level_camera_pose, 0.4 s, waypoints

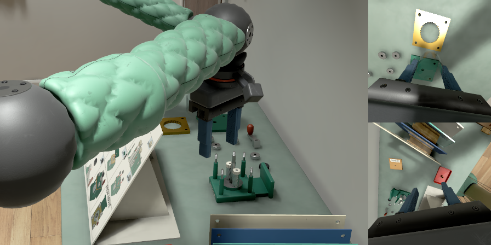R 73 533 939, 0 100 0, -72 0 -70, 58. L 53 767 1604, 0 100 0, -16 0 99, 60. Camera 845, 1 46 89, 100 -2 0
R518633485500600500428500430058 L513692651500600500484500599060

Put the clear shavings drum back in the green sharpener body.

L522681615500600500484500599054
